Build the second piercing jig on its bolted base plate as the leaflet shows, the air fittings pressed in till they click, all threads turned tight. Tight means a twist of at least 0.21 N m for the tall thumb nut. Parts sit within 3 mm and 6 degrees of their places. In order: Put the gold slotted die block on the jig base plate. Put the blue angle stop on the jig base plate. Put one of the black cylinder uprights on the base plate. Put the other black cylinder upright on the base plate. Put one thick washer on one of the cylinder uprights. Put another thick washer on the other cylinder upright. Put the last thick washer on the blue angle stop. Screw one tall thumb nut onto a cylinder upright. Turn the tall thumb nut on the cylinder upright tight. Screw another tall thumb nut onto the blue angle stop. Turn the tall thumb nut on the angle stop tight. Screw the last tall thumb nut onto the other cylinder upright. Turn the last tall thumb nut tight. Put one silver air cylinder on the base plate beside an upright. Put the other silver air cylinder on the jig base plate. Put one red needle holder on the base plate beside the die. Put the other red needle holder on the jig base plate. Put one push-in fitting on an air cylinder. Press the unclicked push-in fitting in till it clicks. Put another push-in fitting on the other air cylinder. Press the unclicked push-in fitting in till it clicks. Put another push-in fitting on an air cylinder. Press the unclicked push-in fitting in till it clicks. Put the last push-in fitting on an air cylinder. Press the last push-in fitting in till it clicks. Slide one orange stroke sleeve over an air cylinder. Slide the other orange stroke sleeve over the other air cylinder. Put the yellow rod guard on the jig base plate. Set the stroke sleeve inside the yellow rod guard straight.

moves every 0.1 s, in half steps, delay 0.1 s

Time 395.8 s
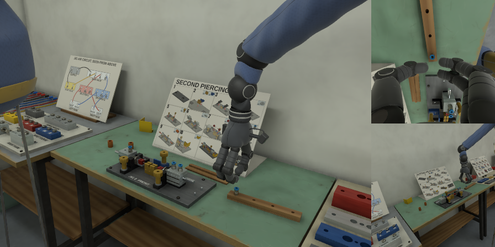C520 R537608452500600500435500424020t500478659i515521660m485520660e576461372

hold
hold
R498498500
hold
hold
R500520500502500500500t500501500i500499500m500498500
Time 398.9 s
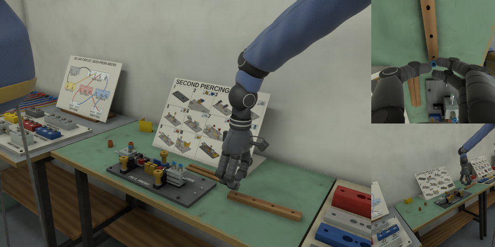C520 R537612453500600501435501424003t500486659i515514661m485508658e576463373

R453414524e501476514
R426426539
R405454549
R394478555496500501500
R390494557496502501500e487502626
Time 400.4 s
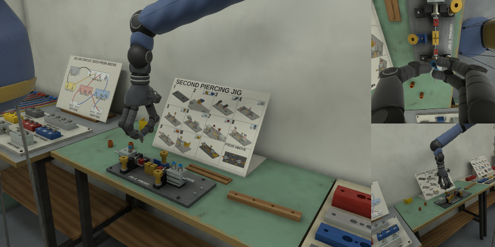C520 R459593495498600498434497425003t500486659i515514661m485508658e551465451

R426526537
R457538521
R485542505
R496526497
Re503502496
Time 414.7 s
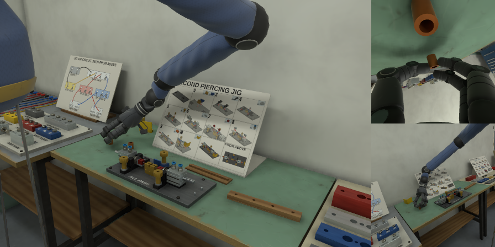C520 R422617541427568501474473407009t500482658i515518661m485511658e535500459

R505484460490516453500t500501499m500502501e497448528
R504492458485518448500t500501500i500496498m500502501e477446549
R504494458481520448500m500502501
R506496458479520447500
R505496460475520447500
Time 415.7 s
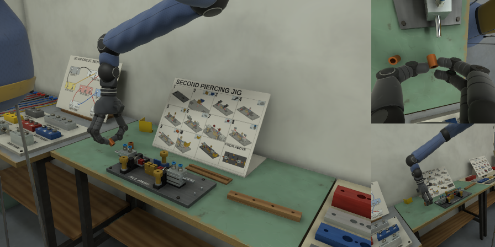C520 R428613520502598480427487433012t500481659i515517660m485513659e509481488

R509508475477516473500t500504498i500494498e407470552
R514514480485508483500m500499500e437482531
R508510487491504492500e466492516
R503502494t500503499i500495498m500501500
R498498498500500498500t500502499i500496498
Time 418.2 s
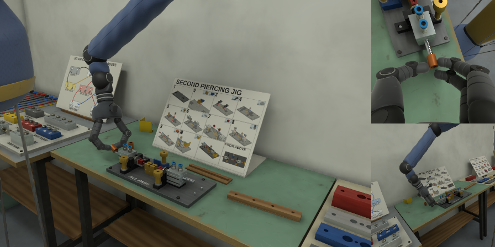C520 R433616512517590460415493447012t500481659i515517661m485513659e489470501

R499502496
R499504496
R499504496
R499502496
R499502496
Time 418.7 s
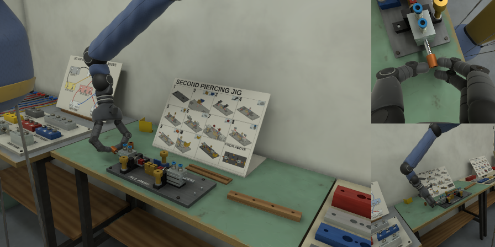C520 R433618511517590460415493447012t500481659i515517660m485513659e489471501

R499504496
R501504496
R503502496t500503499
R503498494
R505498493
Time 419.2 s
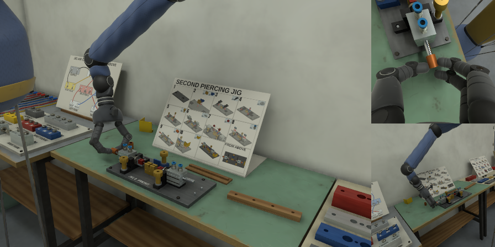C520 R434619510517590460415493447011t500481659i515517660m485513659e489472501

R508498491
R508498491
R506498491
R506498491
R508498491
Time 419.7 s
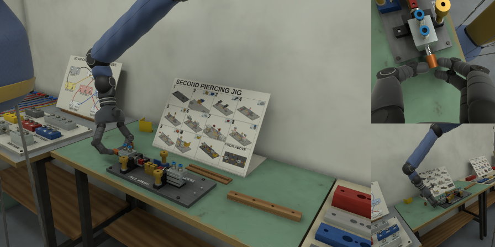C520 R436619508517590460415493447011t500481659i515517660m485513659e492471500

R507498493
R508498491
R508498491
R506498491
R503498493
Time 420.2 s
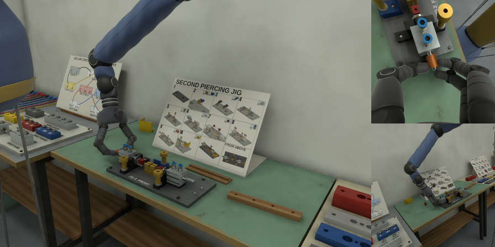C520 R439619506517590460415493447011t500481659i515517660m485513659e494471498

R503498494
R503498496
R501498496
R501496496
R501498496
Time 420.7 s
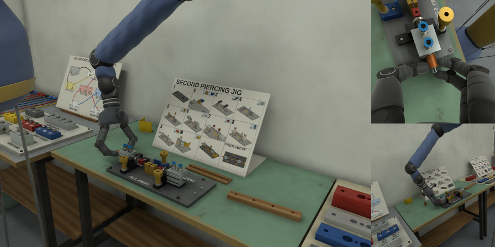C520 R440619505517590460415493447011t500481659i515517660m485513659e496471498

hold
Rt500503498m500499500
hold
hold
Rt500502499i500497499
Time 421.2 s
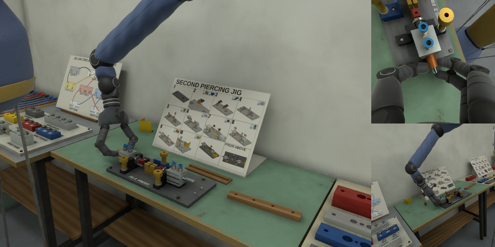C520 R440619505517590460415493447011t500481659i515517660m485514659e496471498

Rt500501500i500499500m500499500
Rt500499500i500501500m500501500
Rt500497500i500502500m500503500
Rt500496500i500503500m500504500
Rt500495500i500504500m500506500
Rt500494500i500507500m500509500
hold
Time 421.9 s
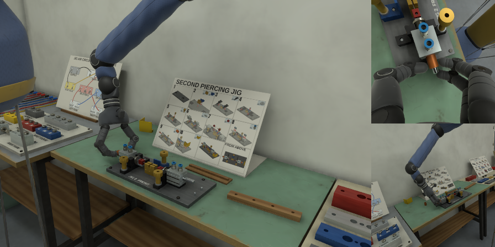C520 R440619505517590460415493447022t500476659i515521661m485519660e496471498

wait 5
Rm500501500
hold
hold
R498492500
R493476503502502502500
R492460511505504505500e522470492
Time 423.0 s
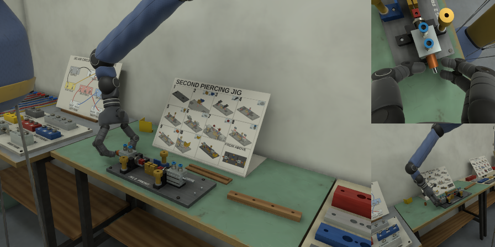C520 R440618505517590460415493447031t500472659i515526661m485526660e496471498

R498452520516506513500
R505452529527510521500e595454451
R510466532533514529500e612462433
R511482539539516532500e624486413
R510492543543520532500e624512401
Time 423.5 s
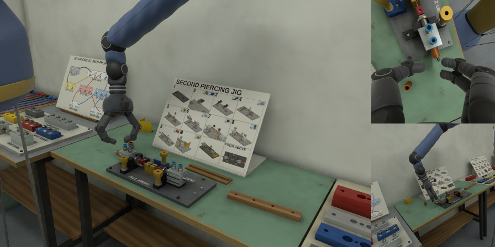C520 R440608513498598480412488453031t500472659i515526661m485526660e521460483

R508496544545520533500
R508498544547522533500
R508500544549524534500
R510500547551524532500
R510500547551524530500e571574381
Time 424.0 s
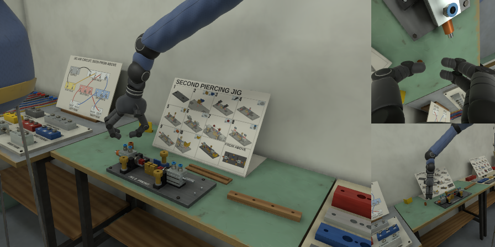C520 R442607526472594519409480464031t500472659i515526661m485526660e544468460

R509502540548524527500e552574396
R508504536543524522500
R507512528536518517500
R505518519526514513500
R502516511517508509500
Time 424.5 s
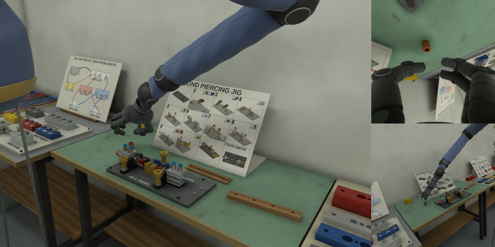C520 R445608538463572558407473474031t500472659i515526661m485526660e555486438

hold
hold
hold
hold
hold
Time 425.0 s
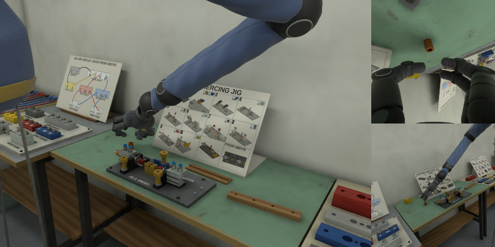C520 R446610540462567564407471475031t500472659i515526661m485526660e556491434

hold
hold
hold
R496522499500500498500t500501499i500499499
R494544501t500504498i500496498m500497499e483528513
R496548501t500502499i500498499m500499500e483526513
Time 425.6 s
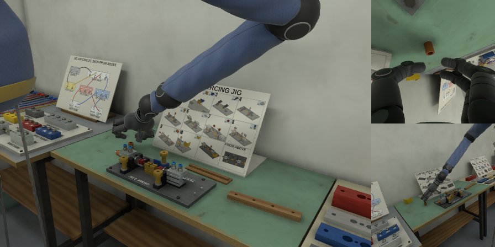C520 R445614540462567564407472475030t500473659i515526660m485526660e555493435

R498538500t500505498i500496499m500496499
R498520498t500507497i500494498m500494498
Rt500498501i500501501m500501501
Rt500496502m500502501
hold
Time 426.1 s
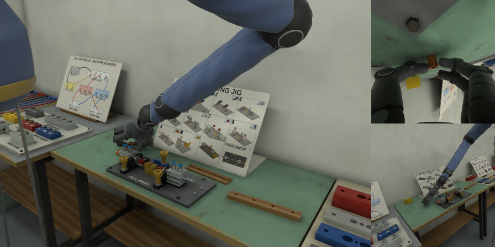C520 R445621540462567565407472475022t500477657i515522659m485523659e552497436

Rt500503501i500496501m500496501
Rt500506500
R498498500i500495500m500495500
Rt500504500i500495500m500495500
Rt500499501m500496500
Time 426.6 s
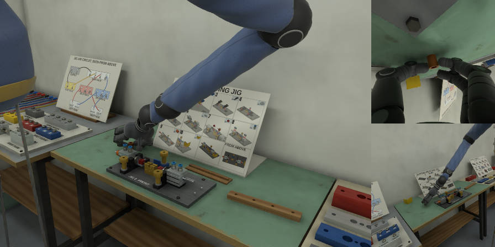C520 R445621540463567565407472475016t500480658i515519660m485519660e552497437

Rt500500499i500498499m500499499
Rt500503497i500497497m500498498
Rt500506496i500495496m500497497
Ri500496497
Rt500506498i500494498m500496499
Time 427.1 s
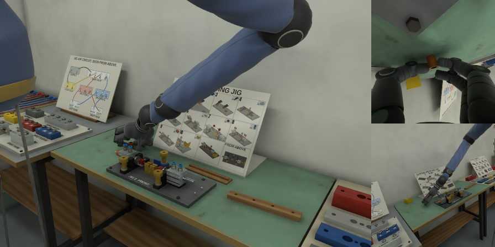C520 R445621540463567565407472475012t500481657i515517659m485514658e552497437

hold
Ri500493498
Rt500505498i500492498m500498500
hold
Ri500492497
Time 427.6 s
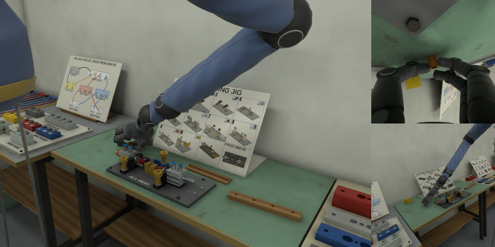C520 R445621540463567565407472475009t500482658i515517660m485511657e552497437

R498492500t500504499i500493498m500500501
R498474500m500501501
R503454494498504500500t500503499i500494498m500502501
R527458475493516497500t500502499i500495498m500502501e522470478
R552474453485530493500m500502501e527472466
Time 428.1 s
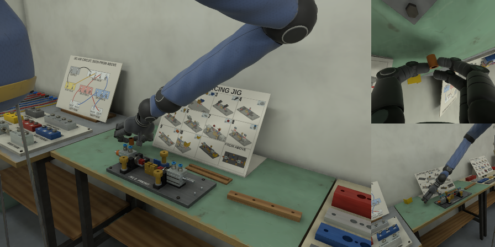C520 R447615539465568565406472479010t500482659i515517661m485512658e554495435

R571486438481542494500t500501499i500496498m500502501e528476458
R582492432476548496500m500502501e526476460
R586498431474552497500e525474464
R588498431474552499500e520474469
R588496431473552501500t500503499m500499500e518476471
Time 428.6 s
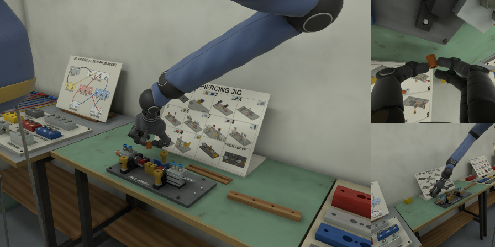C520 R469613521493581559406475524012t500481659i515517661m485514660e561487424

R588496431473552505500t500504498i500496498e517472475
R590496431474552507500e515474472
R590498431476554510500e516474468
R591498429475554512500t500503499e517474463
R591496429477552514500e520474449
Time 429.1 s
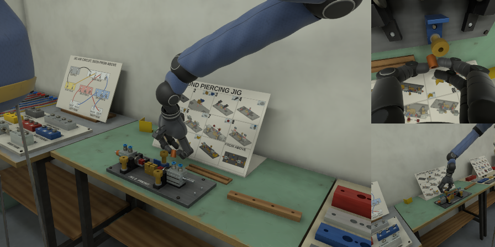C520 R495613502509592539432477570011t500481658i515517661m485513659e567480414

R591496429481554517500e522474435
R592496430482554519500
R592498430484552521500t500502499m500501500
R591498429487554524500
R587496429491554525500i500496499
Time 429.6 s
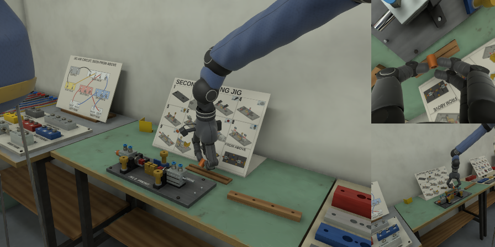C520 R521613482505598519479482596012t500481659i515517661m485513659e573473393

R580496430493552525500e509470406
R561496434496552524500e506472414
R536496440500552524500i500496498
R507498442503552525500
R484498444505554525500
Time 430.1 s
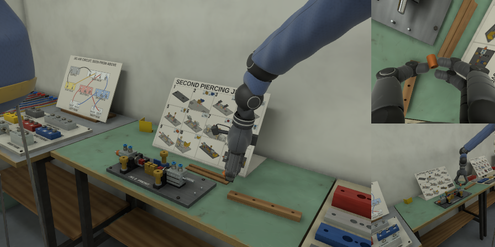C520 R537613464490598517533487593012t500481659i515517661m485514659e575467367

R455498449510554524500
R432498453512552523500
R416498458515548519500
R413500465513542517500
R432510481510528512500
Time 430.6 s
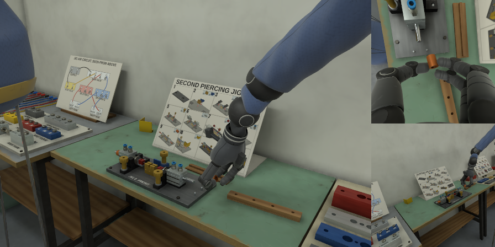C520 R519613451483592535578491562012t500481659i515517661m485514659e573463346

R456520496507516505500
R476514500504506503500
hold
hold
hold
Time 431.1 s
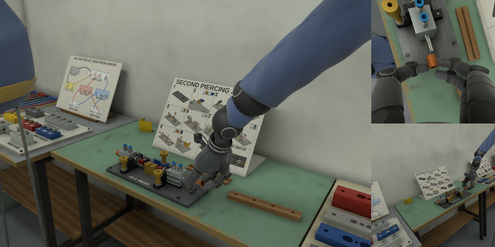C520 R513616450483590539583492556012t500481659i515517661m485514659e573465348

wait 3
R498498500
hold
hold
R496496499
R495496503502504500500
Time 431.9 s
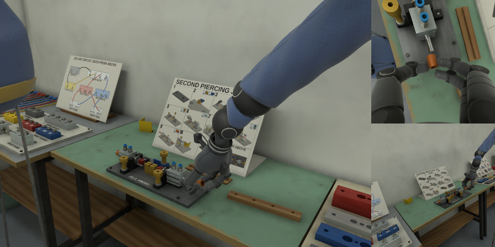C520 R513616450483590539583492556012t500481659i515517661m485514659e573465348

R493496507502508502500
R492496509502508502500
R493496507
hold
R496498501
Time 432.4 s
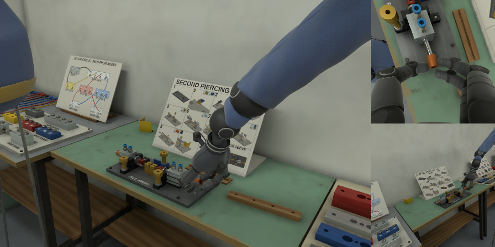C520 R512616452483590541585492552012t500481659i515517661m485514659e573466349

R496500501
R496502501
R496502499
R498502502
R498502502
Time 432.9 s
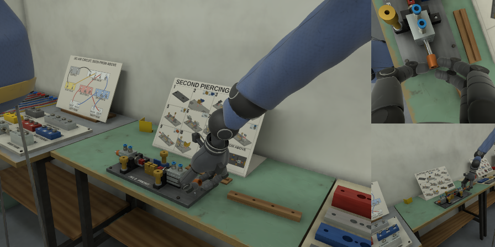C520 R512617453483590541585492552012t500481659i515517661m485514659e574467350

R496502501
R496502501
R496502501
R496502501
R493500503
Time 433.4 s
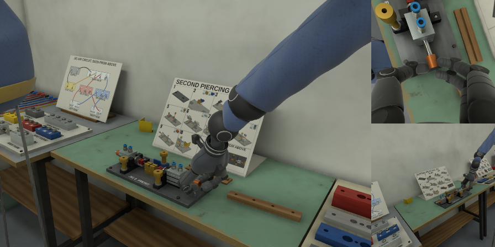C520 R511618453483590541585492552012t500481659i515517661m485514659e574468351

R491498504
R489496504t500503498m500499500
R489496504
R489498506
R489498506
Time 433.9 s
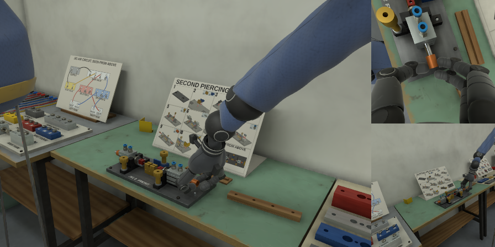C520 R510618455483590541585492552011t500481658i515517661m485513659e574469353

R489496506
R489496506
R489498504
R489498504
R489498506e501500514
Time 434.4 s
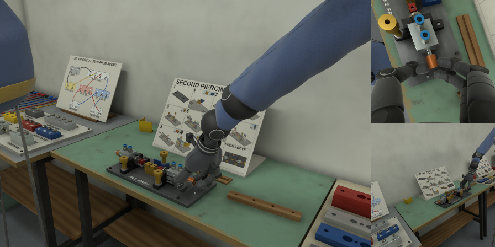C520 R507618457483590541585492552011t500481658i515517661m485513659e574470355

R489498506
R491496504
R494498501
R494498501
R494498501
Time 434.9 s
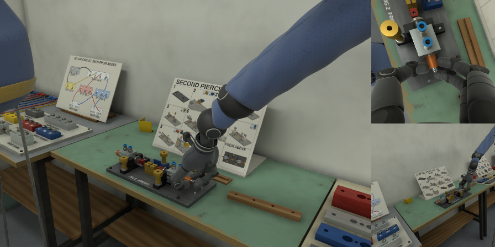C520 R505618458483590541585492552011t500481658i515517661m485513659e574470358

R494496501
hold
Rt500502499
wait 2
Rt500503499
Rt500502499i500497499
Rt500501500i500499500
Rt500499500i500501500m500501500
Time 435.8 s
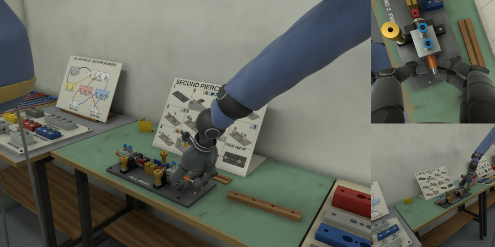C520 R504618459483590541585492552012t500481658i515517661m485514660e574471358

Rt500497500i500503500m500503500
Rt500496500i500504500m500504500
Rt500494500i500505500m500507500
Rt500495500i500506500m500511500
Ri500505499m500508500
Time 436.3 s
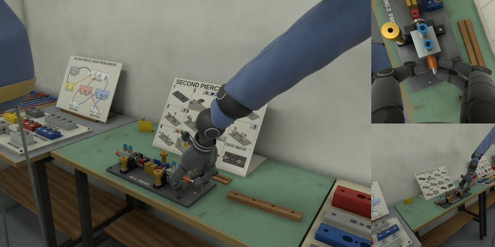C520 R504618459483590541585492552021t500476659i515521661m485518660e574471359

Ri500503499m500504500
hold
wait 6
R498492498
R503474496
R502452498498498500500
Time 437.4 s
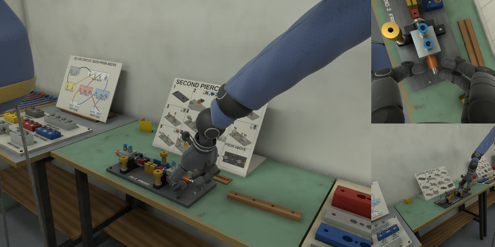C520 R504618459483590541585492552030t500473659i515526660m485526660e574471358

R492430513496494497500
R475422534493488495500
R458436559485478493500
R448456580479470490500
R447476586480468488500
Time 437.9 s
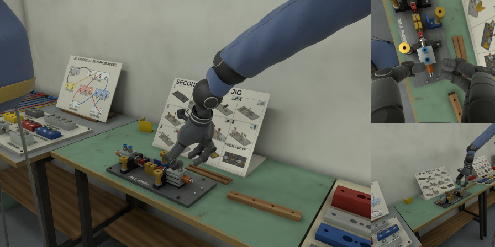C520 R500602465482592534579493560030t500473659i515526660m485526660e575468362

R448490580482470486500
R447494576482472486500
R447494576485472485500
R447494578486472485500e458506661
R446496581486472485500e447498663
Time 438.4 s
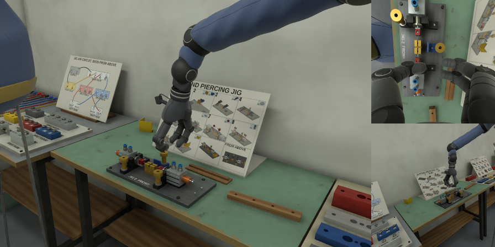C520 R487599487486598515559496581030t500473659i515526660m485526660e571474404

R447496590486474485500
R448496594489476484500
R450496603492480486500
R453496609494484489500
R458496614498488491500e420496611
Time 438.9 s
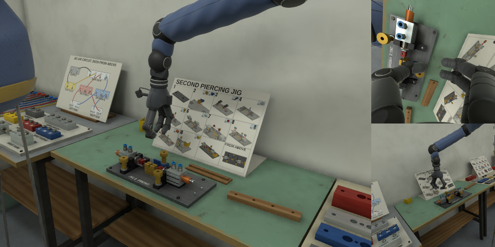C520 R473599512496600502538500593030t500473659i515526660m485526660e553475446

R462496617499492494500e423496597
R468496618e428500582
R470498616e427502576
R472496617e426504570
R472496617e422504567
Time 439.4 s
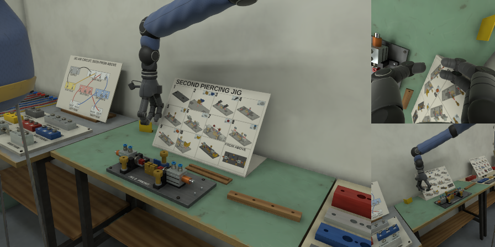C520 R463599549500600499531501595030t500473659i515526660m485526660e527474476

R472496619e414504567
R472498615e408506566
R475506603
R480516584
R488528553
